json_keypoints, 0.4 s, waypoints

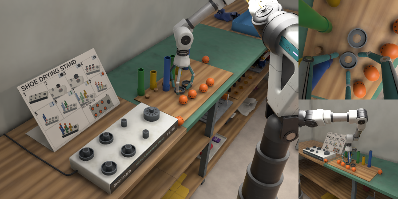R 253 -541 846, 0 1 -100, -60 80 0, 70, tips 0 -41 200, 36 21 200, -37 21 200. Base. Camera 578 773 1742, -10 -80 -58, -99 12 1
{"arm": {"points": [252.3, -541.8, 966.0, 280.0, -577.0, 845.9, 225.4, -505.1, 846.1], "thumb": [0.0, -41.1, 199.5], "index": [35.6, 20.5, 199.9], "middle": [-36.6, 21.0, 200.0]}, "base": [0.0, 0.0, 0.000]}

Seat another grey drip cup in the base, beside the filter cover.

{"arm": {"points": [252.2, -541.9, 961.9, 275.1, -570.5, 841.8, 230.7, -512.0, 841.9], "thumb": [0.0, -32.8, 199.6], "index": [27.5, 15.7, 200.0], "middle": [-28.7, 16.3, 200.0]}, "base": [0.0, -0.1, 0.000]}
